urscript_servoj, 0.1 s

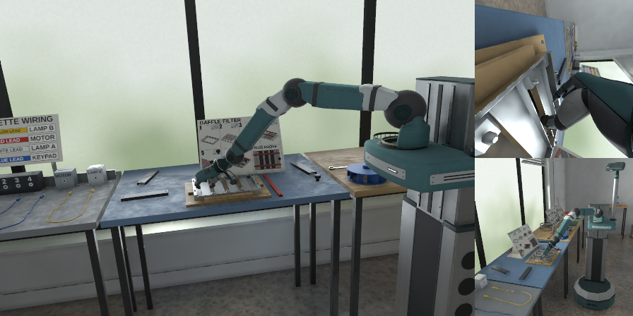R joints 40 75 64 -14 -52, 642 -507 35, 4 -65 -76, 100 -1 6, 23, tips 15 20 124, 15 72 126, 7 45 63. Torso joints 767. Base. Camera 711 967 573, -14 -95 -27, -98 16 -6
servoj([0.6942, 1.3155, 1.1129, -0.2506, -0.9133])
rq_move(193)
set_thumb([0.015, 0.020, 0.124])
set_index([0.015, 0.072, 0.126])
set_middle([0.007, 0.045, 0.063])
set_torso([0.767])
set_base([0.000, 0.000, 0.0000])

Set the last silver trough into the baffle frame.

servoj([0.6956, 1.3093, 1.1205, -0.2509, -0.9137])
rq_move(177)
set_thumb([0.015, 0.015, 0.124])
set_index([0.016, 0.076, 0.126])
set_base([0.000, 0.000, -0.0004])
